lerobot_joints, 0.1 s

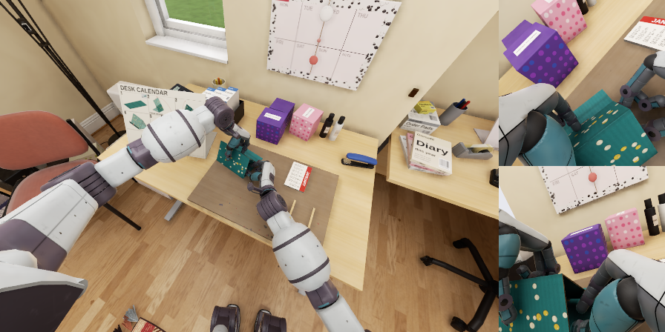R joints 20 12 -34 106 -27 -36 98, 644 70 35, 49 66 -57, 86 -49 17, 3, tips 21 40 153, 24 73 155, 9 54 93. L joints 64 37 -54 95 52 -76 8, 696 145 67, -24 18 -95, -77 57 30, 49, tips 21 -11 153, 22 -105 155, 8 -54 93. Torso joints 498. Base. Head 8 55. Camera 175 10 720, 57 8 -81, 14 -99 0
{"right_j1.pos": 19.6, "right_j2.pos": 11.6, "right_j3.pos": -34.2, "right_j4.pos": 105.7, "right_j5.pos": -26.8, "right_j6.pos": -36.0, "right_j7.pos": 97.5, "right_grip.pos": 3, "right_thumb_x.pos": 20.6, "right_thumb_y.pos": 40.1, "right_thumb_z.pos": 153.0, "right_index_x.pos": 23.9, "right_index_y.pos": 73.3, "right_index_z.pos": 154.8, "right_middle_x.pos": 8.7, "right_middle_y.pos": 54.1, "right_middle_z.pos": 93.1, "left_j1.pos": 63.6, "left_j2.pos": 37.2, "left_j3.pos": -54.3, "left_j4.pos": 95.4, "left_j5.pos": 51.6, "left_j6.pos": -76.1, "left_j7.pos": 8.4, "left_grip.pos": 41, "left_thumb_x.pos": 21.4, "left_thumb_y.pos": -10.6, "left_thumb_z.pos": 153.1, "left_index_x.pos": 21.6, "left_index_y.pos": -105.2, "left_index_z.pos": 154.8, "left_middle_x.pos": 8.3, "left_middle_y.pos": -54.3, "left_middle_z.pos": 93.4, "t1.pos": 497.6, "forward.pos": 0.0, "left.pos": 0.0, "turn_left.pos": 0.0, "pan.pos": 8.1, "tilt.pos": 54.6}

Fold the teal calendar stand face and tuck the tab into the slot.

{"right_j1.pos": 20.3, "right_j2.pos": 12.1, "right_j3.pos": -34.7, "right_j4.pos": 105.0, "right_j5.pos": -26.2, "right_j6.pos": -36.2, "right_j7.pos": 96.9, "right_grip.pos": 15, "right_thumb_x.pos": 4.1, "right_thumb_y.pos": 29.7, "right_thumb_z.pos": 153.1, "right_index_x.pos": 23.0, "right_index_y.pos": 82.1, "right_index_z.pos": 156.7, "right_middle_x.pos": 8.7, "right_middle_y.pos": 54.1, "right_middle_z.pos": 93.2, "left_j1.pos": 63.5, "left_j2.pos": 36.7, "left_j3.pos": -54.3, "left_j4.pos": 94.6, "left_j5.pos": 51.3, "left_j6.pos": -76.8, "left_j7.pos": 9.9, "left_grip.pos": 38, "left_thumb_x.pos": 21.4, "left_thumb_y.pos": -12.1, "left_thumb_z.pos": 153.1, "left_index_x.pos": 22.6, "left_index_y.pos": -100.6, "left_index_z.pos": 154.8, "left_middle_x.pos": 8.1, "left_middle_y.pos": -53.6, "left_middle_z.pos": 93.2, "t1.pos": 497.1, "forward.pos": 0.0, "left.pos": 0.0, "turn_left.pos": 0.0, "pan.pos": 8.1, "tilt.pos": 54.6}
